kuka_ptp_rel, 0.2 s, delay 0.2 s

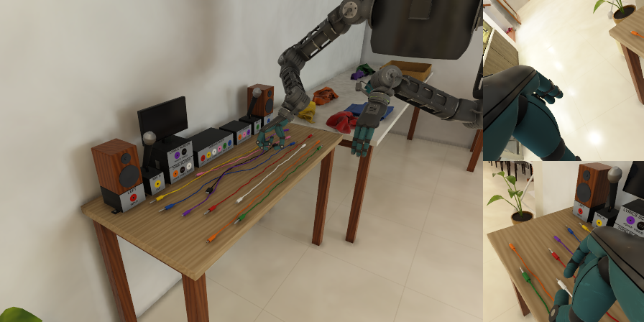R joints 4 51 -33 108 2 -61 114, 519 -333 207, 38 28 -88, 58 -82 -1, 10, tips 17 29 106, 18 64 108, 6 43 74, -10 40 66. L joints 22 8 -54 108 -7 -93 53, 458 -33 287, 0 0 -100, -100 0 0, 96, tips 15 12 123, 21 -106 124, 4 -106 125, -13 -107 122. Torso joints 589. Base. Camera 1458 202 726, -72 -52 -46, -58 82 -1

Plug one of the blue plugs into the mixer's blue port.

R: PTP_REL {A1 -0.07, A2 0.04, A3 0.01, A4 0.05, A5 -0.01, A6 0.00, A7 0.04}
R: GRIP(8.3)
R: SET_thumb({thumb_x -0.6, thumb_y -2.5, thumb_z 2.5})
R: SET_index({index_x -0.6, index_y 5.5, index_z 2.5})
R: SET_middle({middle_x -0.1, middle_y 0.1, middle_z 2.4})
R: SET_ring({ring_x 0.2, ring_y 0.0, ring_z 2.6})
L: PTP_REL {A1 -0.05, A2 0.01, A3 -0.03, A4 0.04, A5 -0.02, A6 -0.02, A7 0.02}
SET_base({forward 21.8, left -0.1, turn_left -1.72})
